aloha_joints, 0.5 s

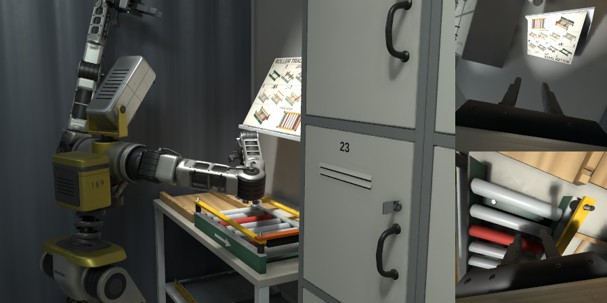R joints 68 67 -53 112 -91 109 -55, 391 -319 104, -1 0 -100, 99 13 0, 38. L joints 168 -7 128 18 112 102 163, 313 44 757, 41 -87 -28, 88 45 -13, 41. Torso joints 356. Camera -964 -1358 551, 76 63 -16, 64 -77 -1
[2.925, -0.115, 2.240, 0.308, 1.952, 1.782, 2.845, 0.37, 1.187, 1.166, -0.925, 1.960, -1.596, 1.896, -0.957, 0.34, 0.356]

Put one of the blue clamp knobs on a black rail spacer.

[2.922, -0.108, 2.248, 0.292, 1.948, 1.779, 2.852, 0.37, 1.340, 0.811, -1.189, 1.679, -1.705, 1.793, -1.309, 0.34, 0.356]
